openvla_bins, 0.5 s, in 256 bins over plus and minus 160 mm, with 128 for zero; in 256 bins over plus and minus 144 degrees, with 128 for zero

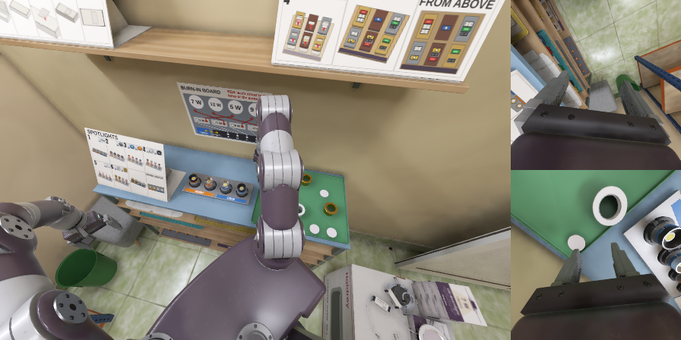R 39 -9 923, -1 62 79, -71 56 -44, 55. L -569 248 676, 0 60 80, -74 54 -41, 94. Base. Head -42 53. Camera 819, 0 -60 -80

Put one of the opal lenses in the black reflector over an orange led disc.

152 115 148 128 115 112 148 128 128 128 128 128 128 255 128 128 128 128 128
